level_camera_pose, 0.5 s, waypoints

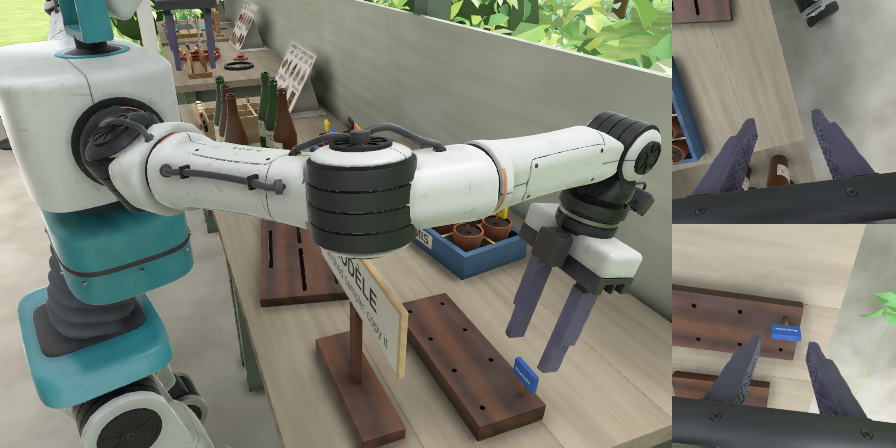R 237 444 483, -20 98 -6, 32 0 -95, 54. L -327 240 1201, 0 100 0, -98 0 -22, 65. Base. Camera 563, -1 49 87, 100 2 0
R559611371480598494532500405054 L418560550500600500402500478065 B500500500

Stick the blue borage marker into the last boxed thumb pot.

R560622371480598493533500406014
